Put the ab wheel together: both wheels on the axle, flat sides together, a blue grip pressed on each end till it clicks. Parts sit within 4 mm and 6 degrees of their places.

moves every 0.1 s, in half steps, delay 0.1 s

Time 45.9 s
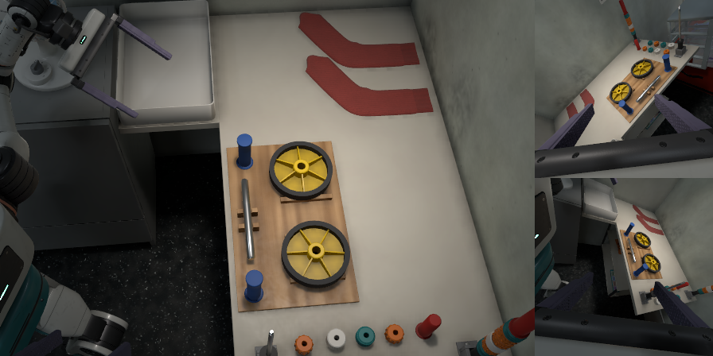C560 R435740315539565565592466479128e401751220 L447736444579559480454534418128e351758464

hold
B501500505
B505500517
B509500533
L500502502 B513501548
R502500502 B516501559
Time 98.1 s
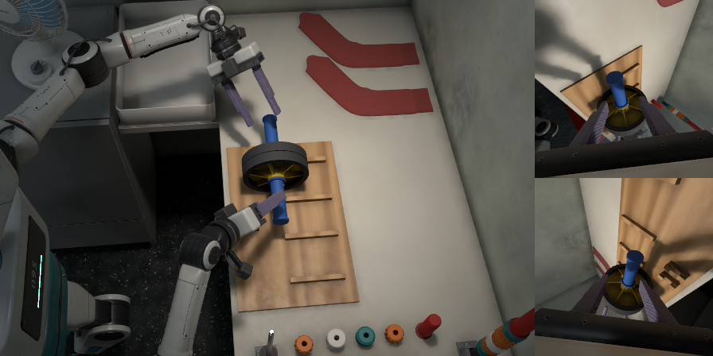C560 R509789407551553568432573494066e455782294 L506788461548565442583445508066e405750469

R492466490 L492464510
R497484495 L497484503
R498494500 L500496502
hold
hold
hold
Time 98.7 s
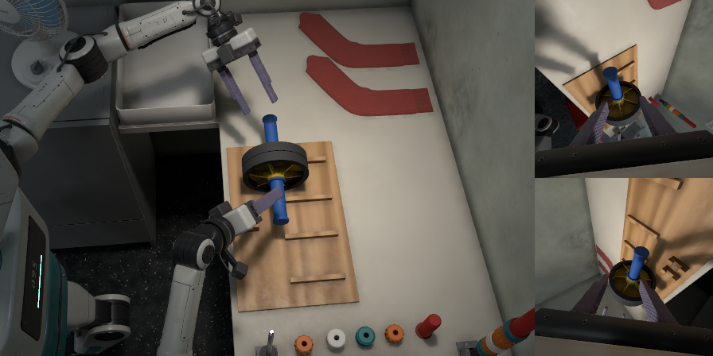C560 R507781404551553568432573494066e457779293 L504780464548565441584446508066e405747470

hold
R500502500
L500502500
hold
hold
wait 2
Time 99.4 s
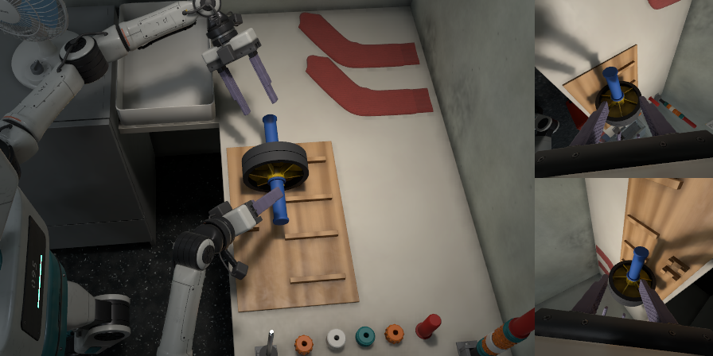C560 R507781404551553568432573494066e457779293 L504780464548565441584446508066e405747470

hold
hold
hold
hold
hold
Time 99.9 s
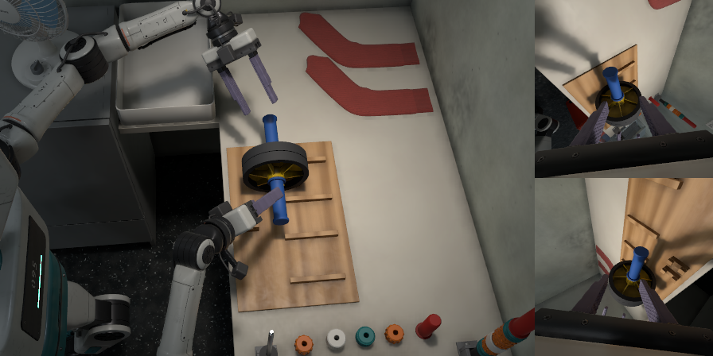C560 R507781404551553568432573494066e457779293 L504780464548565441584446508066e405747470

done
